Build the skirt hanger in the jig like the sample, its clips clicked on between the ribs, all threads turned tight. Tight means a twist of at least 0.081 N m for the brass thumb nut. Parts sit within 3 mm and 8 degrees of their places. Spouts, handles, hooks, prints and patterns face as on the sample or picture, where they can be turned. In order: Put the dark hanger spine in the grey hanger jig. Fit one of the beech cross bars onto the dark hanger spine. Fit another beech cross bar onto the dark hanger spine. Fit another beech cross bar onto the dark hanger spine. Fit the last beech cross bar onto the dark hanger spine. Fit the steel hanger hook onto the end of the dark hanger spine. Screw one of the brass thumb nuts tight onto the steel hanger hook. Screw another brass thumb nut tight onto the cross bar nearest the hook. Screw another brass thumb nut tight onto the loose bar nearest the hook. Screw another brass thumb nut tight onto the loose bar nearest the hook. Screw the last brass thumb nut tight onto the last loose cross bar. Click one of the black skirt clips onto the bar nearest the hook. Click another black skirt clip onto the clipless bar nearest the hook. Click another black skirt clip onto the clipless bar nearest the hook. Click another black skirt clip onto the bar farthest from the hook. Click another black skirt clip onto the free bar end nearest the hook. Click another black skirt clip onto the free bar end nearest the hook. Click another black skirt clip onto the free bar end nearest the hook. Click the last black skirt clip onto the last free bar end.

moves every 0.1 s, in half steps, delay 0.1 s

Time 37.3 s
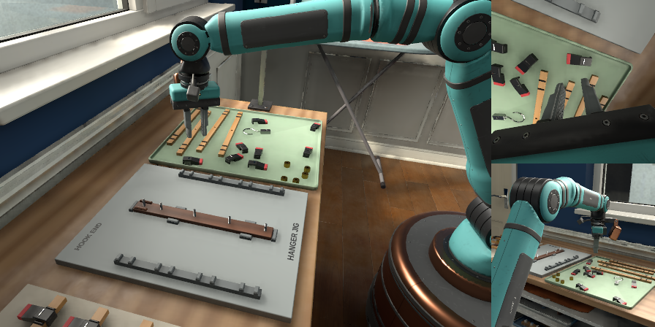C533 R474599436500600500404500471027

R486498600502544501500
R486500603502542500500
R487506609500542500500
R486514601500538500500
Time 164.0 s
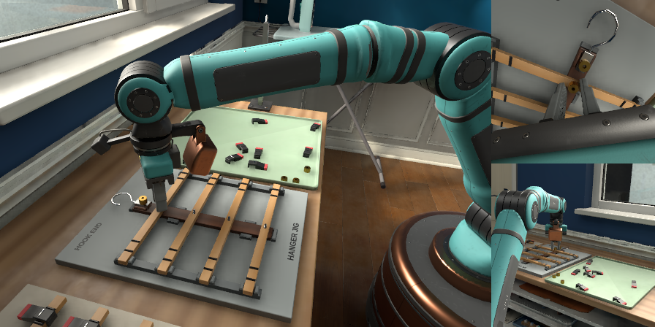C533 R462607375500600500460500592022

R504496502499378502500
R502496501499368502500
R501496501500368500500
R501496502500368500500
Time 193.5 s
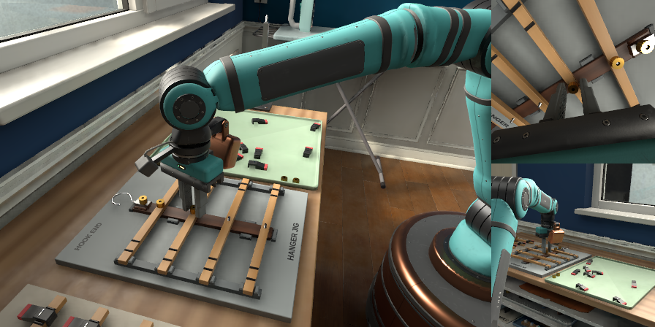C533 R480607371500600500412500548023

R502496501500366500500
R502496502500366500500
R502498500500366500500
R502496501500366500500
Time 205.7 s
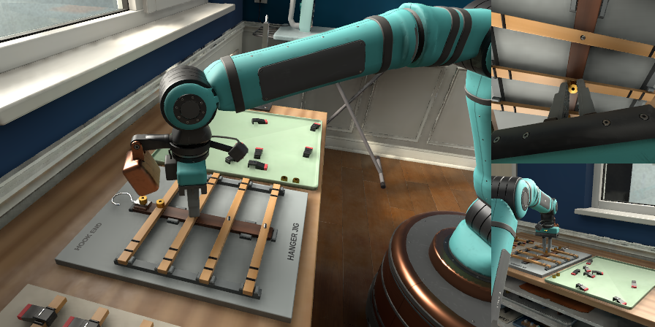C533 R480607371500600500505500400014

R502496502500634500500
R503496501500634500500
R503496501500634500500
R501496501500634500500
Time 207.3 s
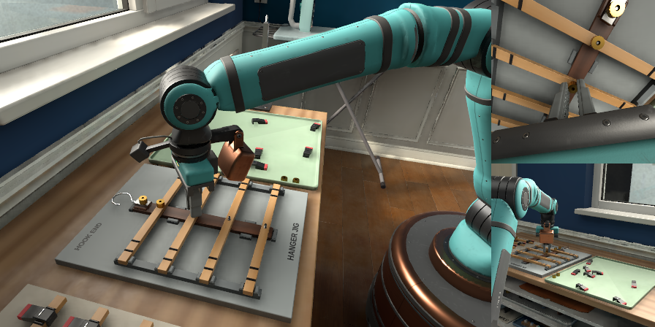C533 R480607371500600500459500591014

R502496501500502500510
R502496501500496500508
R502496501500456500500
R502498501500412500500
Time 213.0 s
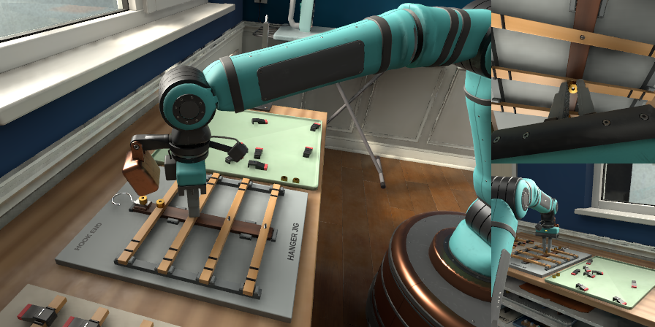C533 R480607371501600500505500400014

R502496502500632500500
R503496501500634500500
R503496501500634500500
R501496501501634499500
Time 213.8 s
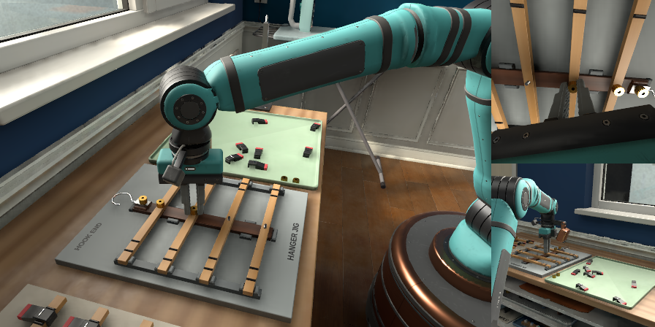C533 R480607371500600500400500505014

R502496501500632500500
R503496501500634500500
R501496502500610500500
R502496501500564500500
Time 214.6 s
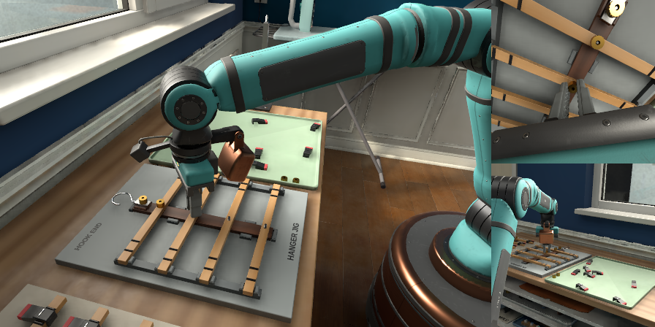C533 R480607371500600500460500592014

hold
R502496501500500500510
R502496501500494500509
R502496501500456500500
R501498503500412500500
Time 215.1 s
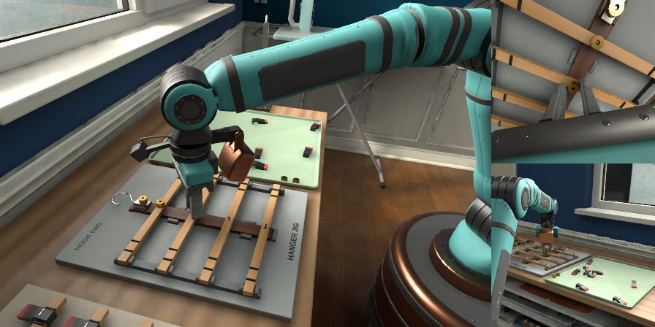C533 R480607371500600500460500592023

R503498504500380500500
R503496502500370500500
R503496500500366500500
R503496501500366500500
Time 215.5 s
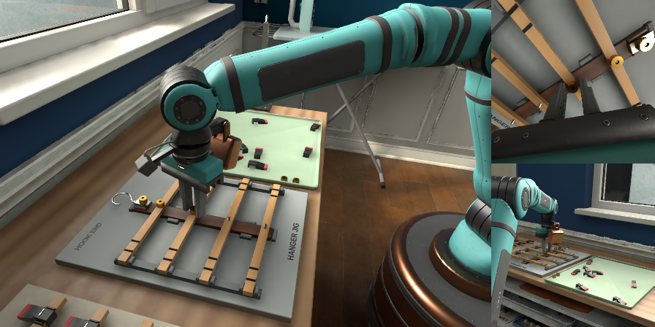C533 R480608371500600500414500550023

R501498502500366500500
R502496502500366500500
R502496502500366502500
R502496501499366502500
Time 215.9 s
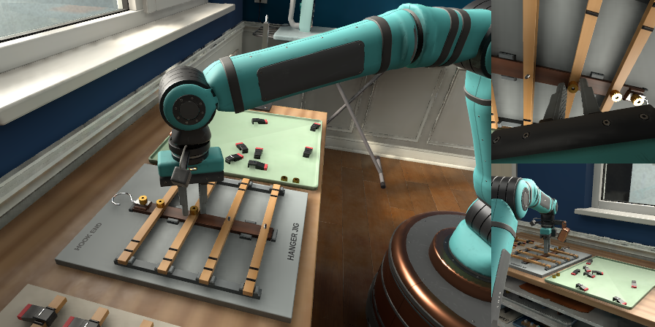C533 R480608371501600500405501470023

R502496501499366502500
R501498501500366500500
R501498502500366500500
R503496501500368500500
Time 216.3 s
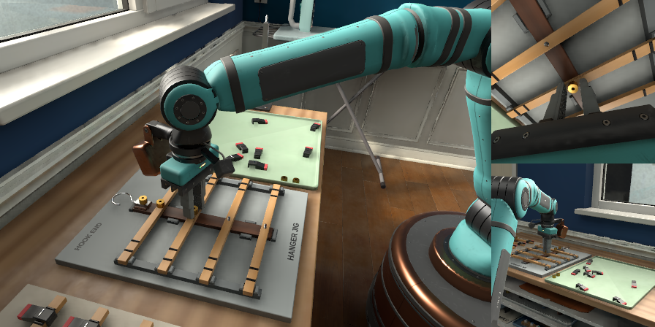C533 R480607371500600500459500409023

R502496502498368500500
R502496502498366500500
R502498502500366500500
R502498501500366500500
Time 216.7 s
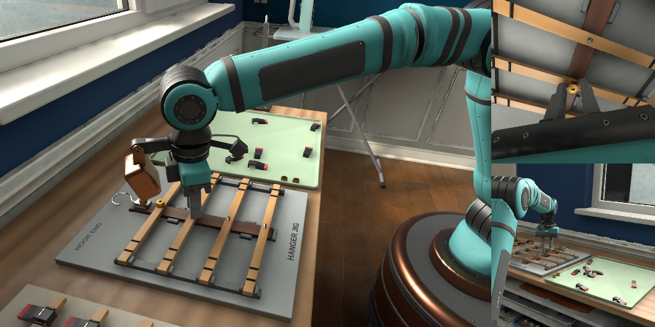C533 R480607371500600500539500408023

R502496501500366500500
R503496503500366500500
R502496503500366500500
R503496501500368500500
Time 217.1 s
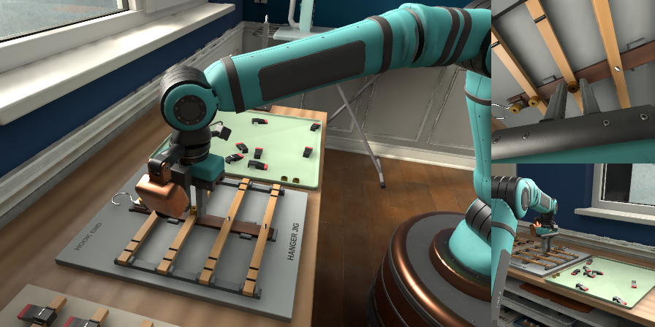C533 R480607371500600500595500468023

R502496502500368500500
R502498500500366500500
R502498501498366499500
R502498501499366497500
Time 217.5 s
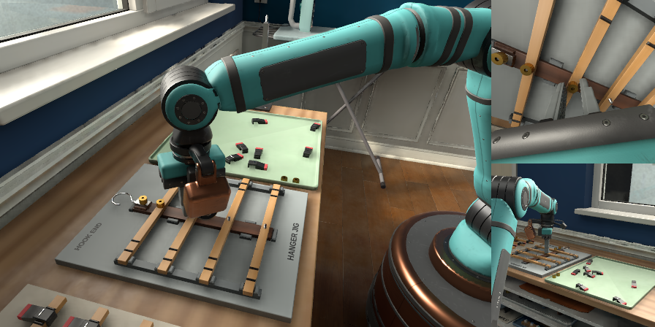C533 R480607371499600500588500548023

R502496501500366500500
R501496502500374500500
R503496501500412500500
hold
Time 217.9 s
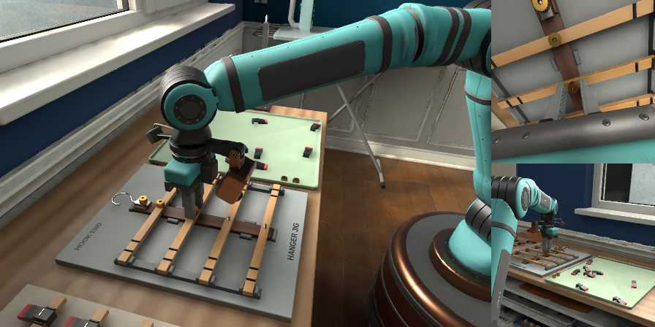C533 R480607371500600500524500597023

hold
hold
hold
R502496502500500500488
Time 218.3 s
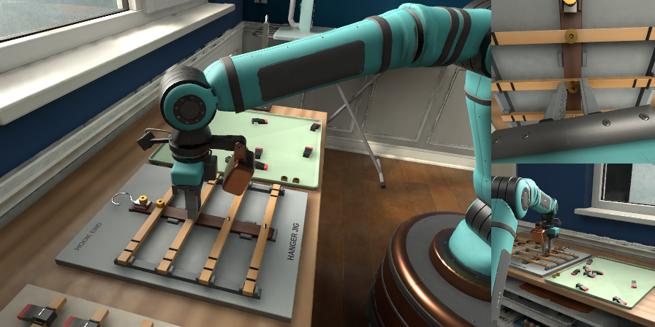C533 R480607371500600500505500600023

hold
hold
hold
R502496502500526500495
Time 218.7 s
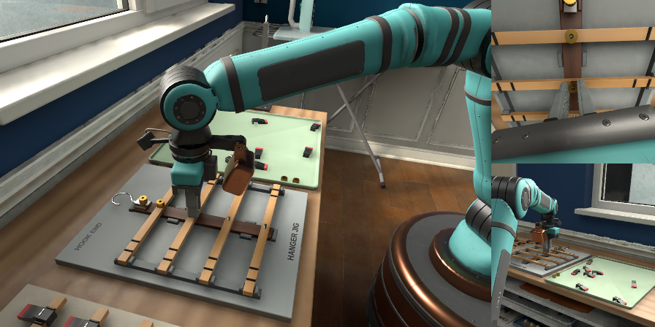C533 R480607371500600500505500600014

R502496502500570500500
R500496502500608500500
R500496502500626500500
R501496502500632500500
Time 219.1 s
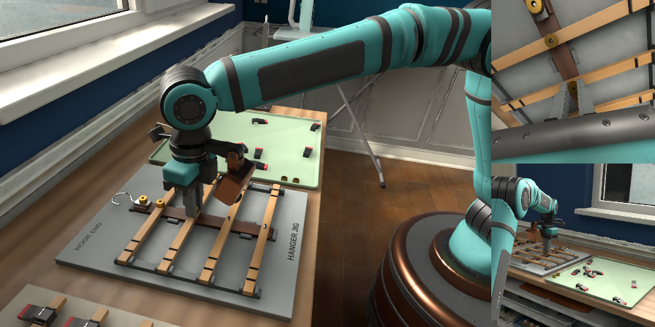C533 R480607371500600500548500588014

R501496502501634502500
R501496501501634501500
R502496501500634500500
R501496503500634500500
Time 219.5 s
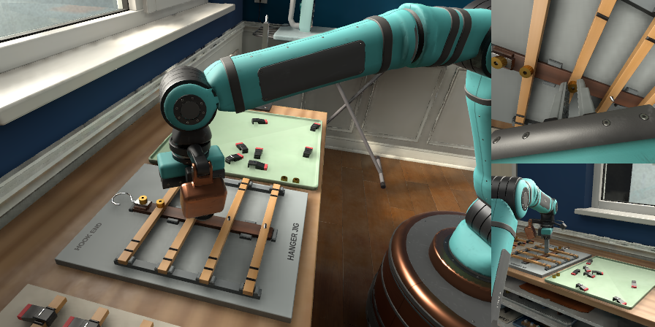C533 R480607371500600500599500513014

R502496502500632500500
R502496502500632500500
R502496501500634500500
R503496501500634500500
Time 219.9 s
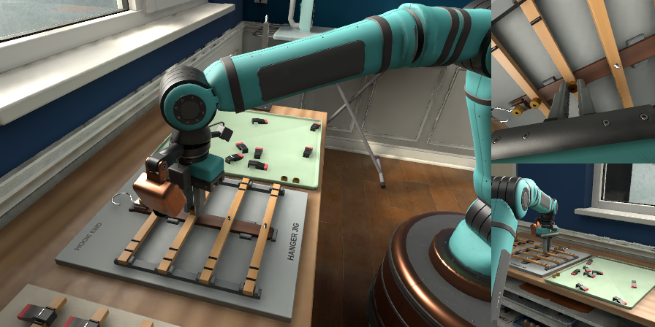C533 R479608371500600500583500444014

R501496502500634500500
R503496502500634500500
R504496502500634500500
R502496500500634500500
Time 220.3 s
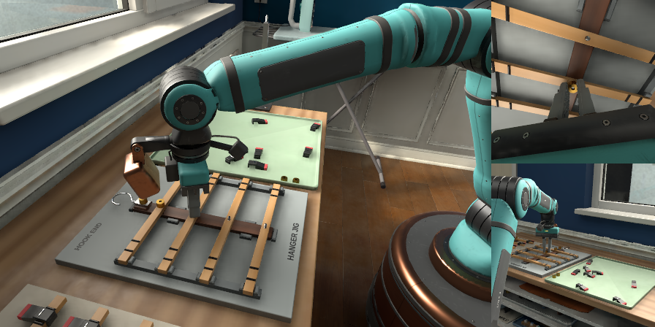C533 R480608371500600500504500400014

R502496500500632500500
R502496502500634500500
R503496501500634500500
R501496502500500500500
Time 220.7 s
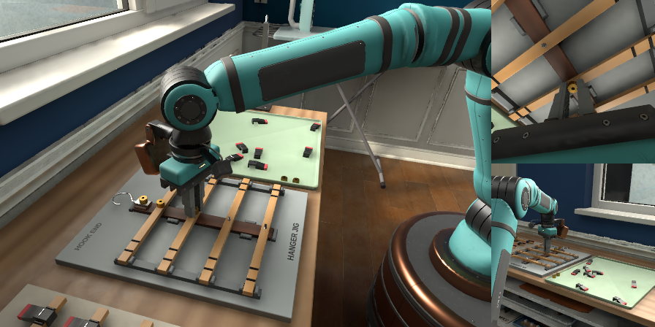C533 R480608371500600500437500423014

R501496501
hold
hold
hold
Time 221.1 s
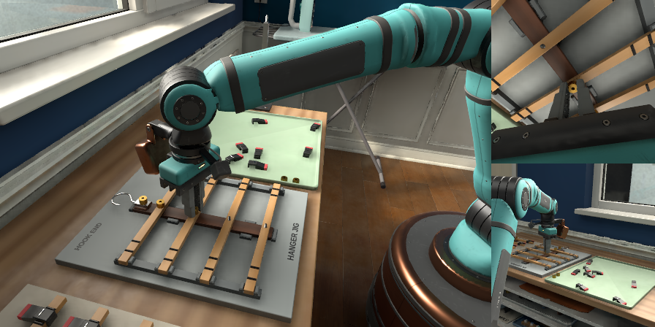C533 R480608371500600500444500417013

R503496501500506500500
R503496501500544500500
R501496502500584500500
R501496502498598501500
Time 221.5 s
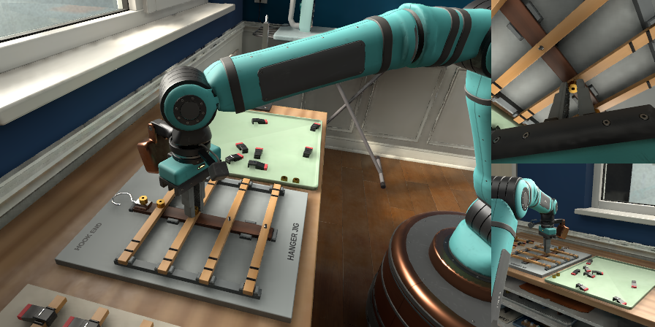C533 R480608371500600500433500425014

R501496501499584501510
R502496501500552500500
hold
hold
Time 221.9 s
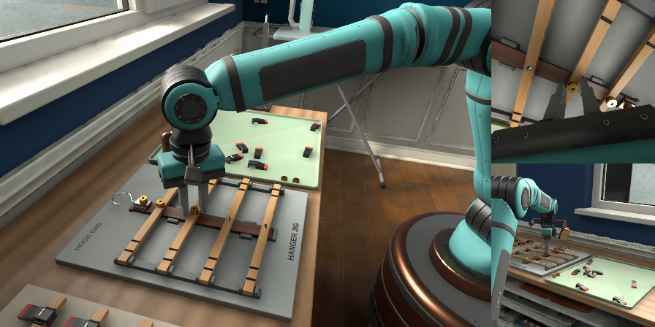C533 R480607371500600500407500463024

hold
hold
R502484501
R507472505
R525458518500490500500
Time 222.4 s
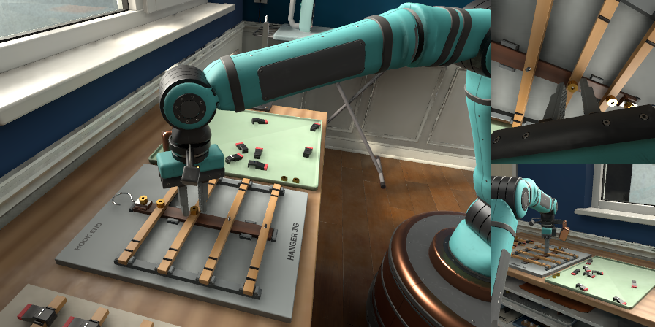C533 R480606371500600500407500464024

R547454538500480500500
R572462556499470502500
R587476566499464502500
R589490568500460500500
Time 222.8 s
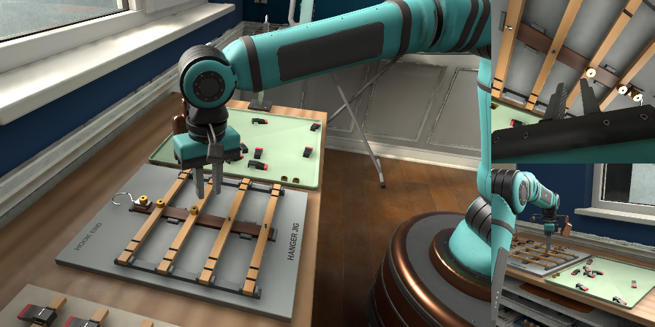C533 R488600378500600500412500452024

R586496567500458500500
R583498564501458498500
R583496563500458500500
R583496564500458500500
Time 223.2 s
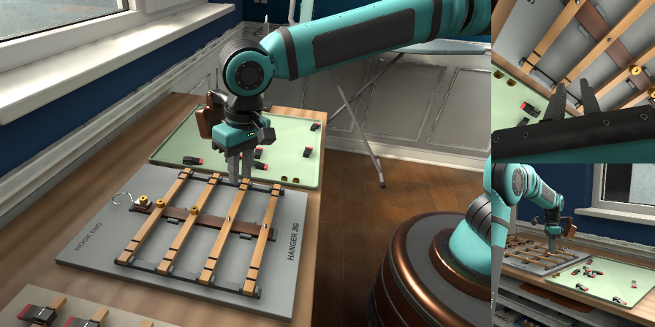C533 R503599389500600500428500431024

R584498563500458500500
R586500566500460500500
R585504567500462500500
R577510560502468499500
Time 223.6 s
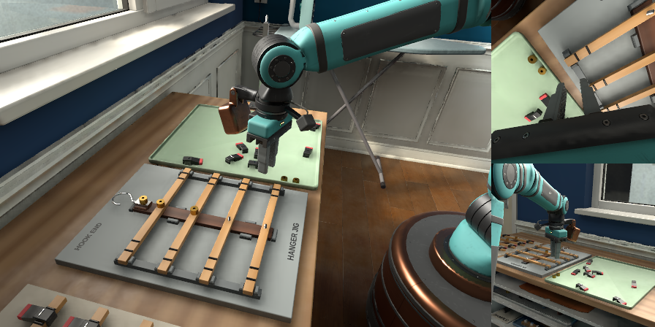C533 R518600401500600499448499415024

R564518548502474499500
R542522530502482499500
R524520518500490500500
R509512507
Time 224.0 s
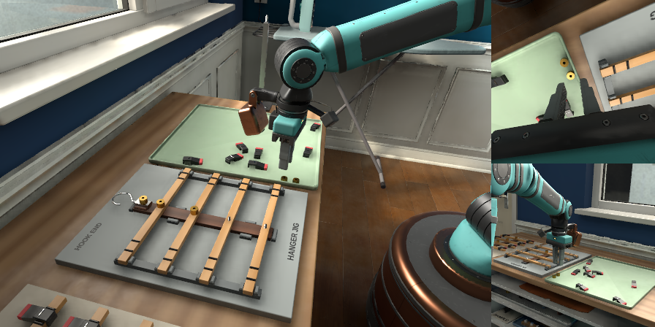C533 R529603409500600500462500408024

hold
hold
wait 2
R501510502
R501522502
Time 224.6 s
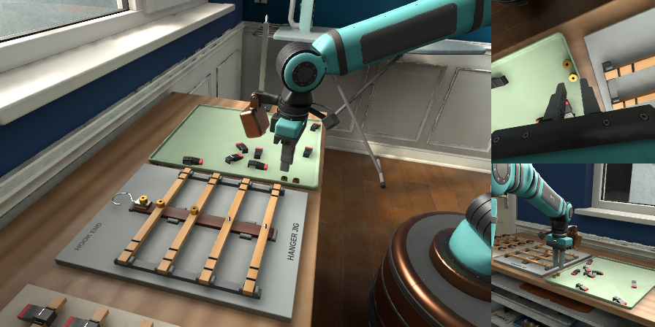C533 R529605409500600500462500407024

R501534502
R503536501
R502530499
R502520499
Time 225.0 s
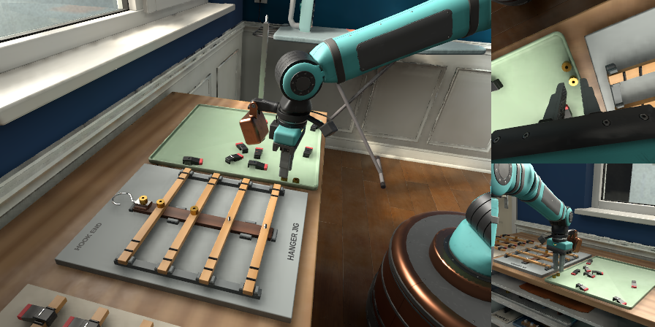C533 R529610409500600500462500407024

R500510500
R501504502
hold
hold
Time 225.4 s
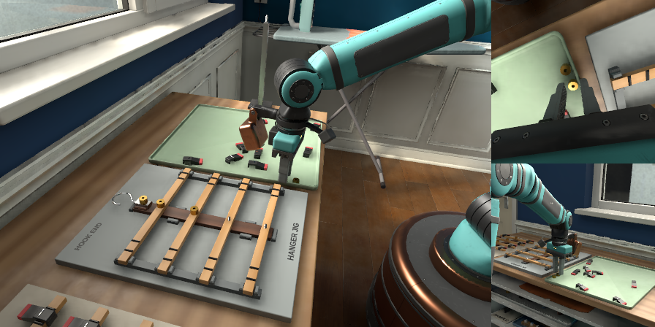C533 R529613409500600500462500407024

hold
R502498499500500500476
hold
hold
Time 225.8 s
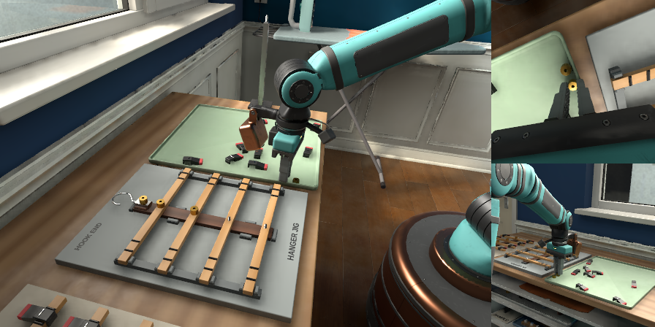C533 R529613409500600500462500407013

hold
R503490501
R503478501
R498458496500494500500
R491438489500484500500
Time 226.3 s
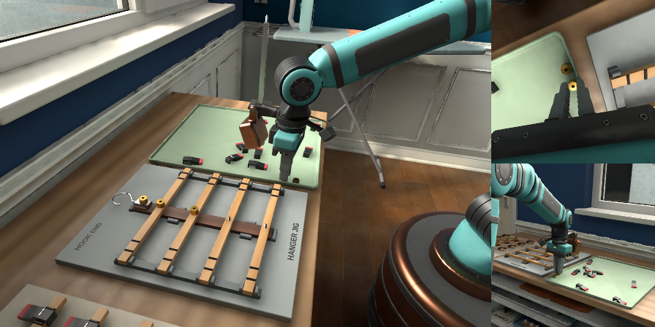C533 R529611409500600500462500407013

R481434473500474500500
R470444458500466500500
R462462447500462500500
R459476442500460500500
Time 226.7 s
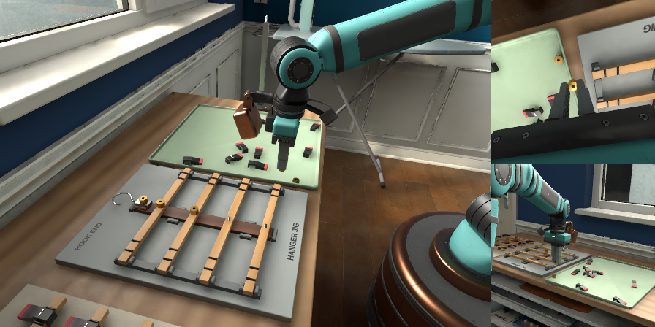C533 R525601404500600500478500402013

R459484443500458502500
R461490446498458502500
R463494448498458500500
R463496450498460500500
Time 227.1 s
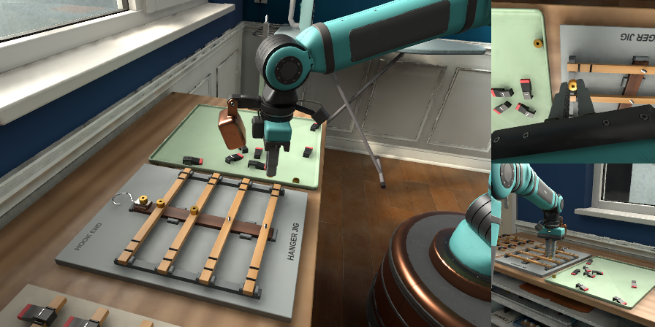C533 R516598392500600500508500400013

R462498449500460500500
R463496448500458500500
R462498449500458500500
R461498446500458500500
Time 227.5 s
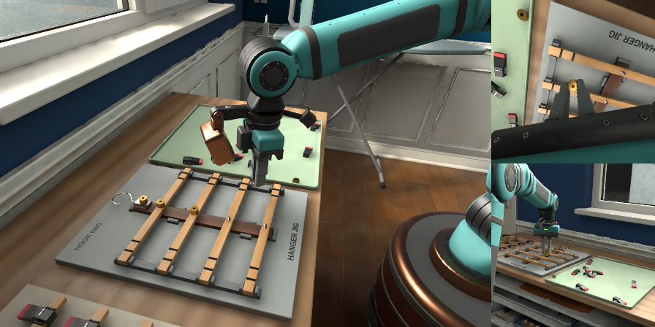C533 R510598384500600500530500405013

R460498446499460502500
R459496443499460502500
R459498443499464502500
R460502449498468499500
